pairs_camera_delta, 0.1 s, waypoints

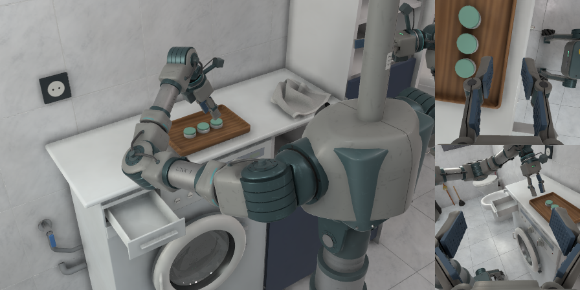R 388 -254 1396, -97 19 -14, -21 -46 86, 96. L -20 -100 1535, 33 56 76, 64 46 -62, 35. Base. Camera 925, -1 -82 -57

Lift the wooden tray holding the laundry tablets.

R: position x=+0 y=+0 z=+0 rotation rx=+0.1 ry=+0.0 rz=+0.0 | L: position x=-3 y=-2 z=+11 rotation rx=-4.7 ry=+2.9 rz=+6.2 | base forward=+0 left=+0 turn_left=+0.0
